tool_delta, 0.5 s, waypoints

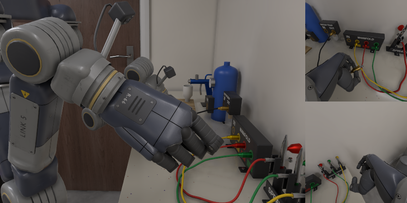R 60 159 311, 53 71 47, 66 0 -75, 16, tips 17 25 106, 17 69 107, 6 43 74, -10 40 66, -21 40 59. L 94 305 630, 15 87 -47, -83 -15 -54, 0, tips 19 -40 105, 18 -62 107, 6 -45 63, -11 -43 56, -22 -42 51. Base. Camera 1179, 0 29 96, 100 0 0

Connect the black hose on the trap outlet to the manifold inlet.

R500500500500500500501t500500500i500500500m500500499r500500499l500500500 L477392482519507436501t504475479i507528480m500501501r500500500l500500500 B500500500
